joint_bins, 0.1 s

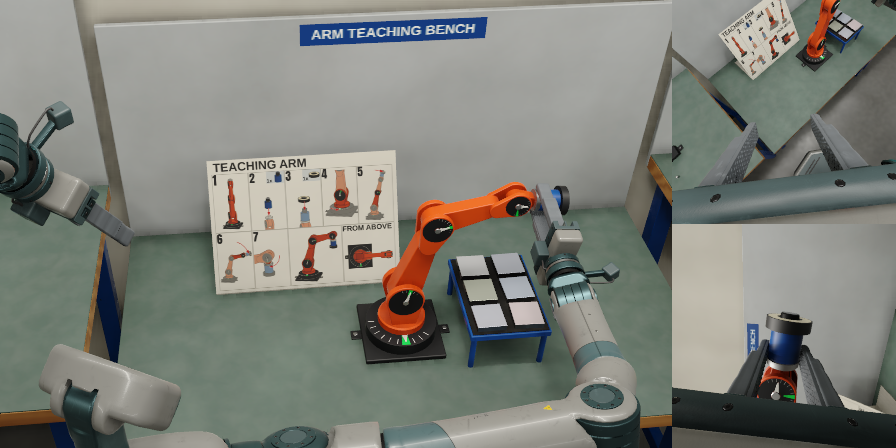R joints 64 104 -80 86 80 23 112, 561 -849 1046, 97 -20 13, 14 7 -99, 43. L joints 134 19 -59 102 -63 96 -126, 380 -38 1308, 37 -40 -84, -73 -68 0, 76. Torso joints 548. Base. Camera -640 -82 2114, 74 -22 -64, -28 -96 1

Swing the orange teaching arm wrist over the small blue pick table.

131 128 125 130 137 127 133 66 128 128 128 128 128 128 128 152 128 128 128 128
